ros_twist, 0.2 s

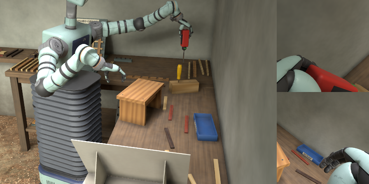R 515 -351 333, 1 37 -93, 91 39 16, 53, tips 13 7 105, 18 72 106, 4 72 105. L 653 360 395, -4 6 -100, -94 -35 2, 36, tips 22 -14 105, 16 -64 105, 2 -61 105. Base. Camera 1138 -1584 893, -35 84 -41, 92 39 2

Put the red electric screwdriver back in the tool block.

right_twist: {linear: {x: 0.000, y: 0.000, z: 0.000}, angular: {x: 0.00, y: 0.00, z: 0.00}}
right_gripper: {position: 0.053}
right_thumb: {thumb_x: 0.000, thumb_y: 0.000, thumb_z: 0.000}
right_index: {index_x: 0.000, index_y: 0.000, index_z: 0.000}
right_middle: {middle_x: 0.000, middle_y: 0.000, middle_z: 0.000}
left_twist: {linear: {x: 0.089, y: 0.130, z: -0.163}, angular: {x: -0.02, y: 0.00, z: 0.49}}
left_gripper: {position: 0.020}
left_thumb: {thumb_x: 0.000, thumb_y: 0.000, thumb_z: 0.000}
left_index: {index_x: 0.000, index_y: 0.000, index_z: 0.000}
left_middle: {middle_x: 0.000, middle_y: 0.000, middle_z: 0.000}
cmd_vel: {linear: {x: 0.000, y: 0.000}, angular: {z: 0.00}}
